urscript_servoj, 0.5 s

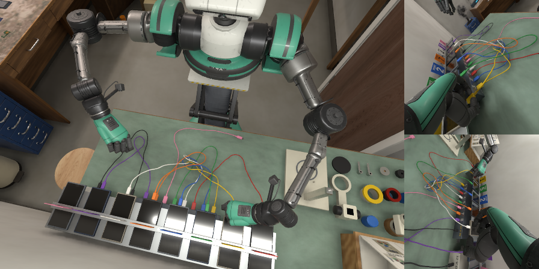R joints 94 86 -81 120 97 -54 -39, 475 -282 236, 34 -16 -93, 43 90 0, 14, tips 17 27 106, 18 67 107, 6 44 74, -10 40 66, -22 39 59. L joints 80 38 -75 64 111 -68 -74, 597 151 116, 12 -4 -99, 0 100 -4, 0, tips 22 -36 106, 19 -56 108, 6 -45 62, -10 -43 56, -22 -42 51. Torso joints 263. Base. Camera 671 56 909, -41 -9 -91, -20 98 0
servoj([1.6426, 1.4928, -1.4185, 2.0874, 1.6858, -0.9395, -0.6790]) # right
rq_move(218) # right
set_thumb([0.017, 0.027, 0.106]) # right
set_index([0.018, 0.067, 0.107]) # right
set_middle([0.006, 0.044, 0.074]) # right
set_ring([-0.010, 0.040, 0.066]) # right
set_little([-0.022, 0.039, 0.059]) # right
servoj([1.3925, 0.6558, -1.3093, 1.1199, 1.9434, -1.1936, -1.2934]) # left
rq_move(255) # left
set_thumb([0.022, -0.036, 0.106]) # left
set_index([0.019, -0.056, 0.108]) # left
set_middle([0.006, -0.045, 0.062]) # left
set_ring([-0.010, -0.043, 0.056]) # left
set_little([-0.022, -0.042, 0.051]) # left
set_torso([0.263])
set_base([0.000, 0.000, 0.0000])

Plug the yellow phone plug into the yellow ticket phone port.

servoj([1.6417, 1.4866, -1.4195, 2.0811, 1.6849, -0.9400, -0.6792]) # right
rq_move(217) # right
set_thumb([0.017, 0.026, 0.106]) # right
set_middle([0.007, 0.044, 0.074]) # right
servoj([1.3946, 0.6055, -1.2894, 1.0223, 1.9598, -1.2653, -1.4436]) # left
set_thumb([0.022, -0.054, 0.096]) # left
set_index([0.023, -0.037, 0.094]) # left
set_middle([0.006, -0.045, 0.063]) # left
set_ring([-0.010, -0.043, 0.055]) # left
